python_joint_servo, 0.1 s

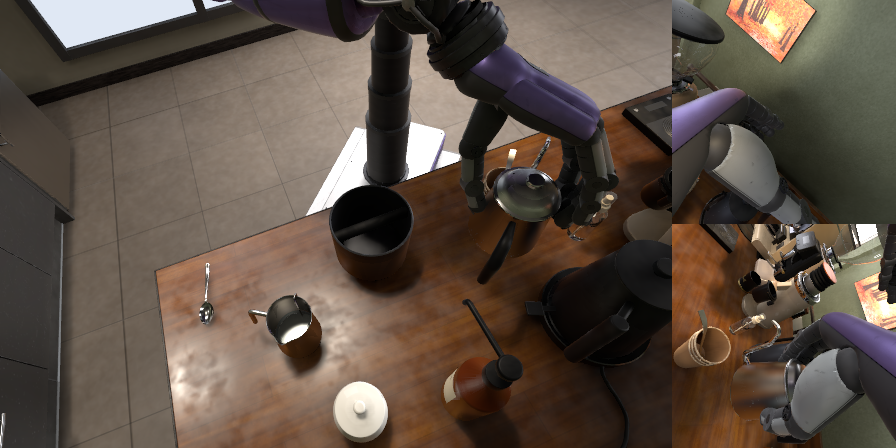R joints 98 -11 -85 74 91 -49 -30, 639 421 220, 36 17 -92, -33 94 5, 89, tips 27 28 218, 37 144 219, 7 143 220, -22 137 213, -48 145 191. L joints 10 96 29 144 54 -99 161, 612 605 515, 92 -10 -38, -5 -99 14, 168, tips 26 19 216, 37 -182 218, 7 -183 219, -22 -184 213, -49 -181 180. Torso joints 476. Camera 1045 343 721, -45 -28 -85, -41 91 -8
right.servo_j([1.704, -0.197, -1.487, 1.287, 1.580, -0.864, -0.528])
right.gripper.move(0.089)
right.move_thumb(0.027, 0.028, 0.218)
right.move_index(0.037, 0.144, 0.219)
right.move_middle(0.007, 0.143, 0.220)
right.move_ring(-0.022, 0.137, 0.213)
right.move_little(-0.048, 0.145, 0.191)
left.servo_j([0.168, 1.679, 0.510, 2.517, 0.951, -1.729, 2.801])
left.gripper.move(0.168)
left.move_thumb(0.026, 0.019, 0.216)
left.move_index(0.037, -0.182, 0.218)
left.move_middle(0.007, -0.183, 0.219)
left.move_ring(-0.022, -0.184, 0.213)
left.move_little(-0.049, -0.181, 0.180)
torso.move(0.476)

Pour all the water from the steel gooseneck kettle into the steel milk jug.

right.servo_j([1.673, -0.244, -1.500, 1.271, 1.564, -0.822, -0.547])
right.gripper.move(0.074)
right.move_thumb(0.028, 0.056, 0.213)
right.move_index(0.036, 0.127, 0.218)
right.move_middle(0.007, 0.133, 0.218)
left.servo_j([0.175, 1.685, 0.518, 2.510, 0.963, -1.725, 2.795])
torso.move(0.471)
